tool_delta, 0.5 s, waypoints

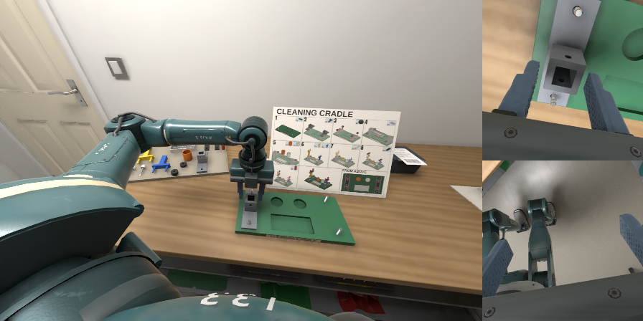R 431 137 -13, 0 100 0, 83 0 -55, 110. L 29 377 324, 0 100 0, 100 0 -10, 47. Base. Head 34 37. Camera 459, 0 60 80, 100 0 0

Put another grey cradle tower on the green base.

R501499500 L592412476501500423500 B500500500 E499500
